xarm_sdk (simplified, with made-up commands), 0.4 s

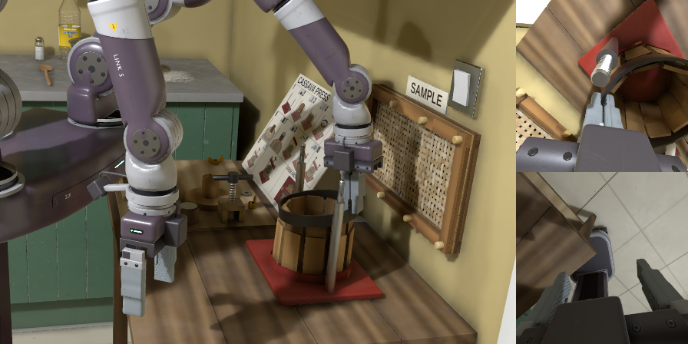R 312 -159 142, 0 0 -100, 0 -100 0, 94. L 542 235 163, 12 0 -99, -94 33 -11, 6. Base. Camera 653 -962 624, -23 92 -33, 96 26 7
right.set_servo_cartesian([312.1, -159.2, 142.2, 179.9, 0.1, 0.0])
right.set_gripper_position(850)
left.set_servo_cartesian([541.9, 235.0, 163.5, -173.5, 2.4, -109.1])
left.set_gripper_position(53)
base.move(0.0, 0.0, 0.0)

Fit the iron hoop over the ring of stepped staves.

right.set_servo_cartesian([311.6, -159.1, 142.3, 179.9, 0.1, 0.0])
left.set_servo_cartesian([540.4, 235.2, 155.0, -173.8, 2.5, -109.1])
left.set_gripper_position(0)
base.move(0.2, -0.2, 0.0)
